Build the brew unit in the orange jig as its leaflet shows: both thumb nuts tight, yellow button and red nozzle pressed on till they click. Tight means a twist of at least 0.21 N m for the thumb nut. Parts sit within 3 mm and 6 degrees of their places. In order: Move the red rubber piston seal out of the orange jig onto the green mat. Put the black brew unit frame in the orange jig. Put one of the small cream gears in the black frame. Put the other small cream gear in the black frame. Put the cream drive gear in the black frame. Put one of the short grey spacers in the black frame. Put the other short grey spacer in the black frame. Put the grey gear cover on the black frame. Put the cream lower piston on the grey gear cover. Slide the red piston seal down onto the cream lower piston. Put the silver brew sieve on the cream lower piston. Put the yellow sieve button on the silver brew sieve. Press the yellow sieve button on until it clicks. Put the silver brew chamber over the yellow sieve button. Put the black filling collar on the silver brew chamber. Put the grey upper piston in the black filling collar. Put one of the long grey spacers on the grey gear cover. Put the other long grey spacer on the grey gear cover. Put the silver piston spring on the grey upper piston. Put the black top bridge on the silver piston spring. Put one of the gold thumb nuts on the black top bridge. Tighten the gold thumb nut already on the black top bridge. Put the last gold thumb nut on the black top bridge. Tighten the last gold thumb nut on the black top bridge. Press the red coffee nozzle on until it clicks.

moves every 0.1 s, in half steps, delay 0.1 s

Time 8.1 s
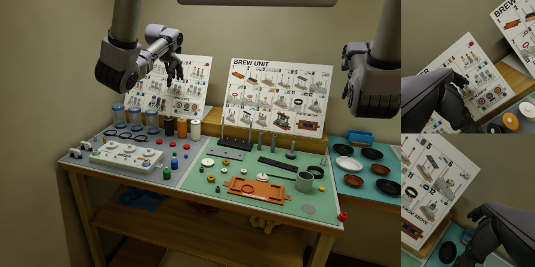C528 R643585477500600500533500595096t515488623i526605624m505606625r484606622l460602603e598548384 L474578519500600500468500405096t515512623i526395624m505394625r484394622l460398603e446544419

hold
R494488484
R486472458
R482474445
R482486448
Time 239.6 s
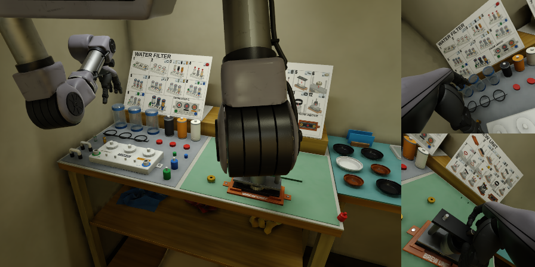C528 R550610415507600497542500591025t515518608i523573610m505544564r488542557l472540552e518539319 L417583484500600500487500401096t515512623i526395624m505394625r484394622l460398603e421554383

Rt500501500m500500506r500499506l500498505
Rm500500505r500500504l500499503
Rt500501500m500499504l500500502
hold
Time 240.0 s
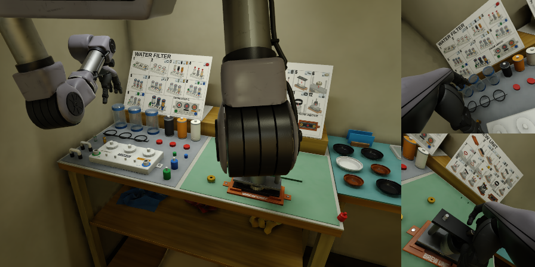C528 R550610415507600497542500591026t515518608i523574610m505544572r489540565l473538558e518539319 L417583484500600500487500401096t515512623i526395624m505394625r484394622l460398603e421554383

Rr500500501l500500501
R501496499m500500501
R500468494
R498442483
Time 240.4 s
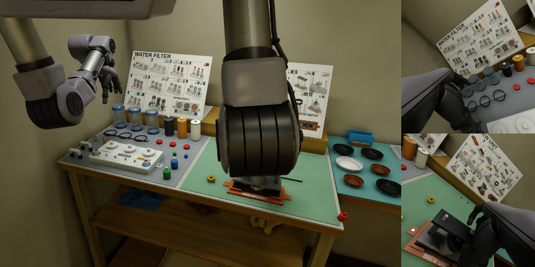C528 R550607415507600497542499591025t515519608i523574610m505543574r489540566l473538559e519538317 L417583484500600500487500401096t515512623i526395624m505394625r484394622l460398603e421554383

R495440456
R490458430
R488486416
R489514415
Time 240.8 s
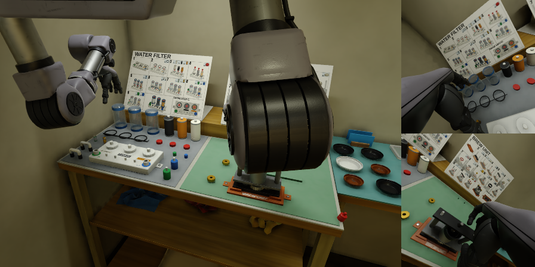C528 R548598402508600497542499591025t515519608i523574610m505543574r489540566l473538559e521525305 L417583483500600500487500401096t515512623i526395624m505394625r484394622l460398603e421554383

R492534429
R493542452
R495528477
hold
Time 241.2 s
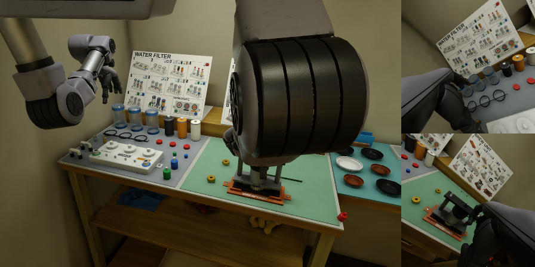C528 R547605390508600497542499591025t515519608i523574610m505543574r489540566l473538559e520518300 L417583484500600500487500401096t515512623i526395624m505394625r484394622l460398603e421554383

hold
hold
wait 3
B497501501
B488505504
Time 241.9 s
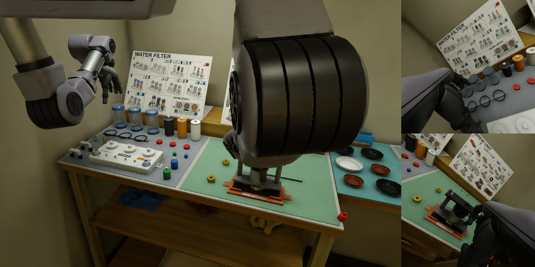C528 R547605390507600497541499591025t515519608i523574610m505543574r489540566l473538559e520518299 L416583483500600500487500401096t515512623i526395624m505394625r484394622l460398603e421554382

B475509507
B462514510
B453518513
B447520515
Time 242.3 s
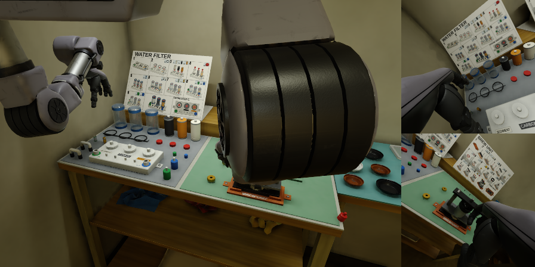C528 R538605378507600497539500592025t515519608i523574610m505543574r489540566l473538559e515518287 L406583468500600500490500401096t515512623i526395624m505394625r484394622l460398603e413554367

B444521516
B444520516
B447519515
B453517513
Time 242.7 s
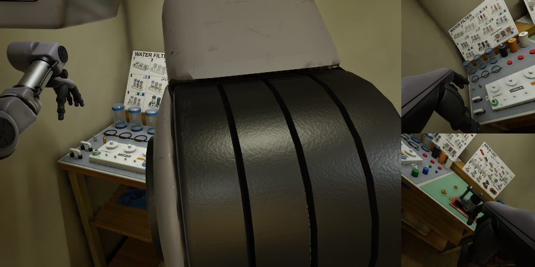C528 R526605359508600498534500594025t515519608i523574610m505543574r489540566l473538559e506518267 L389583442500600500495500400096t515512623i526395624m505394625r484394622l460398603e401554342

B464513510
B476509507
B489505503
hold
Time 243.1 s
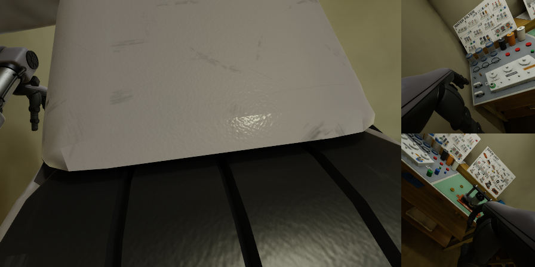C528 R520605349508600498532500595025t515519608i523574610m505543574r489540566l473538559e503518257 L381583429500600500497500400096t515512623i526395624m505394625r484394622l460398603e396554329

hold
hold
hold
hold
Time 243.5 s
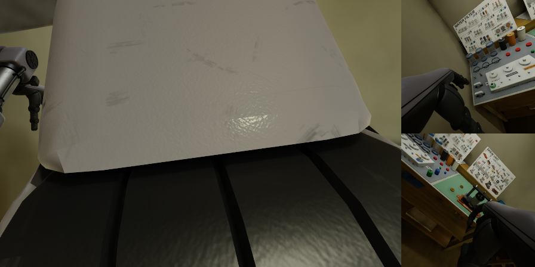C528 R520605350508600498532499595025t515519608i523574610m505543574r489540566l473538559e503518257 L382583430500600500497500400096t515512623i526395624m505394625r484394622l460398603e396554330

hold
Rt500499502i500502503m500500502
Rt500494509i501509511m500502515
Rt500483515i502521515m500515536
Rt500475512i502523511m500547545
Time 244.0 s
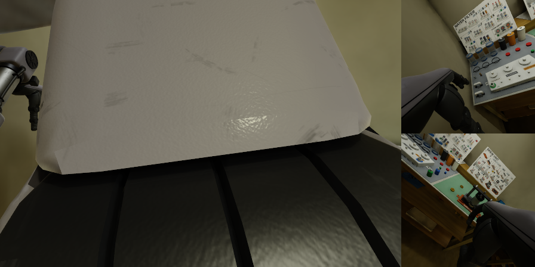C528 R520605350508600498532499595040t515511619i524586622m505546594r489540566l473538559e503518257 L382583430500600500497500400096t515512623i526395624m505394625r484394622l460398603e396554330

Rt500478505i501517503m500558532
Rm500540513
Rt500494499i500504499m500521501
hold
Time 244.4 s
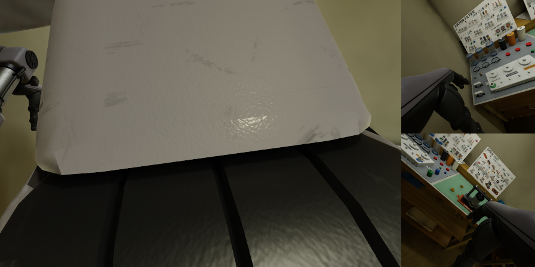C528 R520605350508600498532499595096t515489623i526602626m505602626r489540566l473538559e503518257 L382583430500600500497500400096t515512623i526395624m505394625r484394622l460398603e396554330

Rt500501500i500501500m500502499
R499502517500496500500t500505501i500495501m500496499
R496506539500492500500t500508501i499491501m500492499
R493510566500488503500t500510501i499491500m500490500
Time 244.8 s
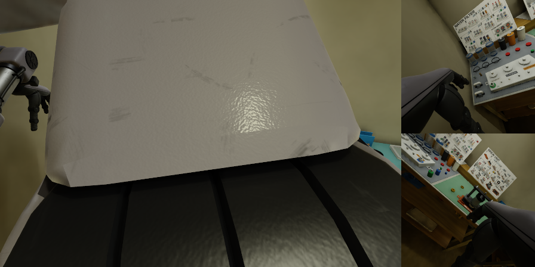C528 R520606354508600498529499596091t515493624i525598627m505601625r489540566l473538559e502522259 L382583430500600500497500400096t515512623i526395624m505394625r484394622l460398603e396554330

R492512586500484503500t500510500i499494499m500490500
R495512597500482503500t500510500i499494499m500490500
R493514602500482503500t500510500i499492500m500490500
R492512603500480503500t500511500i499490500m500489500
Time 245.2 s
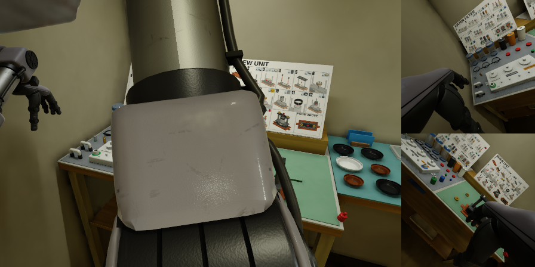C528 R518609374506600499517500599066t515506624i524588626m505588625r489540566l473538559e502537274 L382583430500600500497500400096t515512623i526395624m505394625r484394622l460398603e396554330

R490512599500480503500t500511500i499490500m500489500
R492512600500482503500t500510500i499490500m500489500
R493514599500482503500t500503500i500496500m500495500
R493514602501480504500t500502500i500495500m500497500
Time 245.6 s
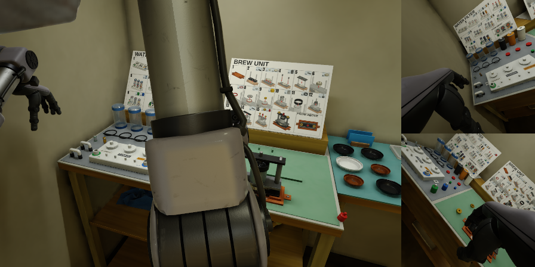C528 R516612396504600499502501600043t515518625i523576626m505575625r489540566l473538559e503548294 L381583430500600500497500400096t515512623i526395624m505394625r484394622l460398603e396554330

R493514602501480504500t500499500i500498500
R492512600500482503500t500506499i500495499m500496499r500500499l500500499
R492514600500482503500t500501500i500499500m500499500r500499500l500500501
R494530587500484503500t500501500m500501500r500500501l500500501
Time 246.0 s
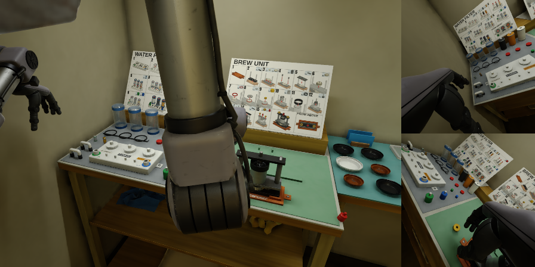C528 R514615419501600499487501599037t515521624i523572625m505572625r489540565l473538559e504554317 L381583430500600500497500400096t515512623i526395624m505394625r484394622l460398603e396554330

R496552569501488501500i500501500r500500501
R496564539501492501500
R497566514l500500499
R500548500m500499500
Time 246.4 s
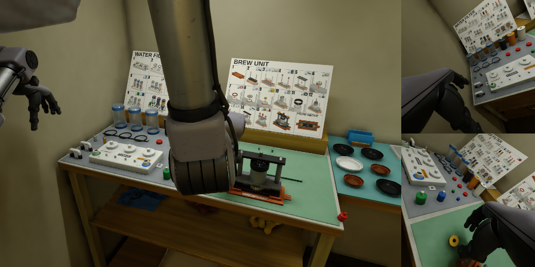C528 R513628429500600499480500598039t515520624i523573625m505574625r489540566l473538560e502555331 L382583430500600500497500400096t515512623i526395624m505394625r484394622l460398603e396554330

R500520497
hold
hold
R493516498
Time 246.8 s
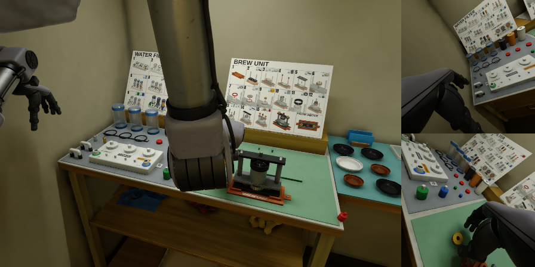C528 R513631429500600500481500598038t515520624i523573625m505573625r489540566l473538559e502555332 L382583430500600500497500400096t515512623i526395624m505394625r484394622l460398603e396554330

R489532500
R492534500
R499526499
R500518500
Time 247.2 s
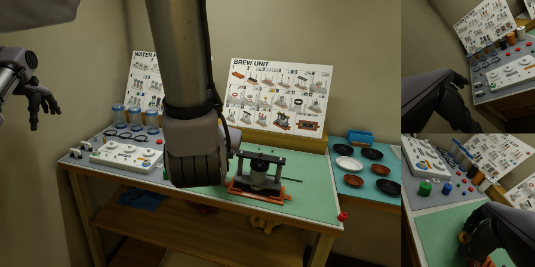C528 R512637428500600500481500598038t515520624i523573625m505573625r489540566l473538559e500555334 L381583430500600500497500400096t515512623i526395624m505394625r484394622l460398603e396554330

hold
R500502500
hold
Rt500503500i500497500m500497500
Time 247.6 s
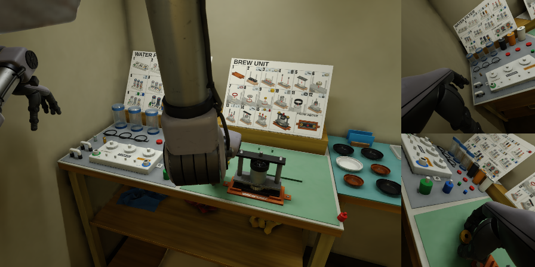C528 R512638429500600500481500598038t515520624i523573625m505573625r489540566l473538559e500555335 L382583430500600500497500400096t515512623i526395624m505394625r484394622l460398603e396554330

Rt500505500i500495500m500496500
Rt500505500m500496500
Rt500504500i500495500m500496500
Rt500504500i500495500m500496500
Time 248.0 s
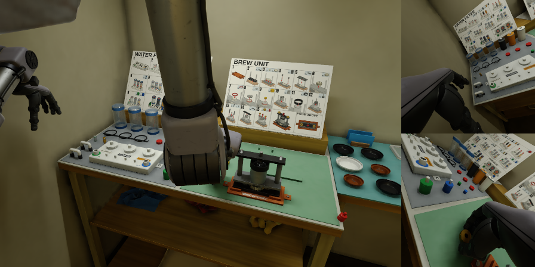C528 R512638428500600500481500598028t515525624i522568625m505568625r489540566l473538559e500555335 L382583430500600500497500400096t515512623i526395624m505394625r484394622l460398603e396554330

Rt500504500i500495500m500496500
Rt500499500i500495500m500496500
Rt500499500i500501500m500496500
Ri500501500m500495501
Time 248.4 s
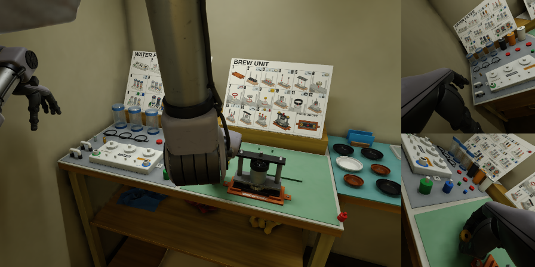C528 R512638429500600500481500598024t515525625i522565626m505563625r489540566l473538559e500555335 L381583430500600500497500400096t515512623i526395624m505394625r484394622l460398603e396554330

Rm500495500
Rt500509498i500494499m500498498r500500499
Rt501517496i499491498m500495497r500500497l500500498
Rt501521494i499490497m500493496
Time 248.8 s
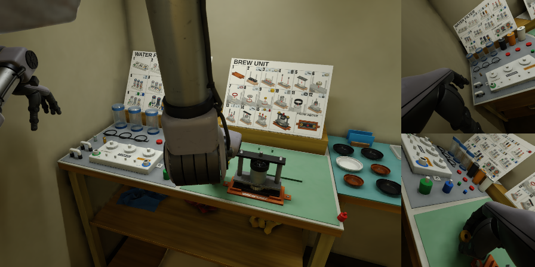C528 R512638428500600500481500598021t515527624i522564625m505562625r489540565l473538559e500555335 L381583430500600500497500400096t515512623i526395624m505394625r484394622l460398603e396554330

Rt501515496i499492498m500494497r500500497l500500497
Rt502514496r500500497
Rr500500497l500500498
Rr500500497l500500498
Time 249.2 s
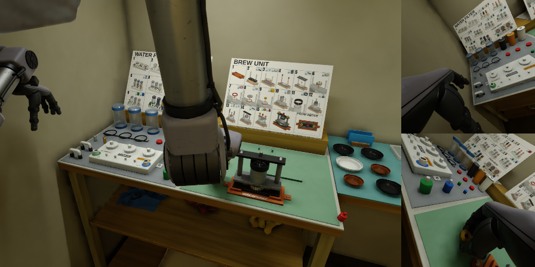C528 R512638428500600500481500598020t515528624i522564626m505562625r489540561l473538556e500555335 L381583430500600500497500400096t515512623i526395624m505394625r484394622l460398603e396554330

hold
Rr500501497l500501498
hold
R500496500
R503474500500494500500r500501498l500501498
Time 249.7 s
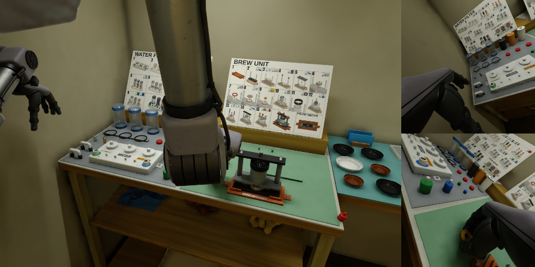C528 R512638428500600500481500598020t515528624i522564626m505562625r488541557l473539553e500555334 L382583430500600500497500400096t515512623i526395624m505394625r484394622l460398603e396554330

R509450498500486500500
R516428494500476500500t501515496i499491497m500493497r500501499
R520416492500468500500t501517495i499490497m500492497r500501500l500501499
R523412492500464500500t502519494i499489496
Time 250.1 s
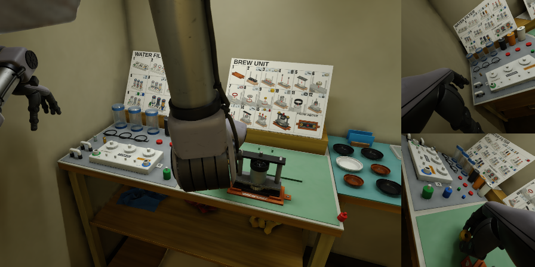C528 R514626427500600500468500595020t515528624i522564626m505562625r488542556l472539551e508554329 L381583430500600500497500400096t515512623i526395624m505394625r484394622l460398603e396554330

R524410494499460501500t502520494m500491496
R524414491499460501500i499489496
R524418491499462501500
R523430492499462501500
